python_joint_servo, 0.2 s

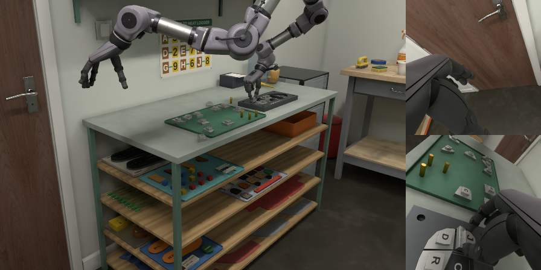R joints -34 44 90 92 -39 -76, 196 -425 904, -5 7 -100, 72 69 2, 7, tips 14 32 124, 22 64 126, 5 44 63, -12 43 56, -28 40 51. L joints 22 22 85 23 -70 -2, 593 425 1133, 0 0 -100, -100 0 0, 96, tips 15 12 123, 26 -105 124, 5 -106 125, -16 -106 122, -40 -102 103. Torso joints 727. Base. Camera 73 1468 1389, 19 -92 -35, -98 -20 1
right.servo_j([-0.601, 0.761, 1.573, 1.600, -0.689, -1.327])
right.gripper.move(0.007)
right.move_thumb(0.014, 0.032, 0.124)
right.move_index(0.022, 0.064, 0.126)
right.move_middle(0.005, 0.044, 0.063)
right.move_ring(-0.012, 0.043, 0.056)
right.move_little(-0.028, 0.040, 0.051)
left.servo_j([0.383, 0.392, 1.478, 0.404, -1.223, -0.038])
left.gripper.move(0.096)
left.move_thumb(0.015, 0.012, 0.123)
left.move_index(0.026, -0.105, 0.124)
left.move_middle(0.005, -0.106, 0.125)
left.move_ring(-0.016, -0.106, 0.122)
left.move_little(-0.040, -0.102, 0.103)
torso.move(0.727)
base.move(0.000, 0.000, 0.000)

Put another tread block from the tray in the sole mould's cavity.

right.servo_j([-0.602, 0.757, 1.573, 1.596, -0.684, -1.321])
right.gripper.move(0.000)
right.move_thumb(0.017, 0.041, 0.122)
right.move_index(0.021, 0.054, 0.123)
right.move_little(-0.027, 0.040, 0.051)
